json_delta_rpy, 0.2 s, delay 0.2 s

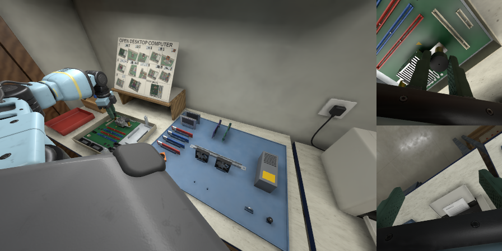R 331 -374 400, 0 0 -100, 0 100 0, 110. L 241 789 74, 0 0 -100, 56 83 0, 25. Base. Head 49 41. Camera 180 63 506, 49 56 -66, 75 -66 0

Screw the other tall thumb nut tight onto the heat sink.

{"left": {"position": {"x": -0.1, "y": 0.1, "z": 0.0}, "rotation": {"roll": -0.3, "pitch": -0.4, "yaw": -22.4}, "grip": 0.00}}
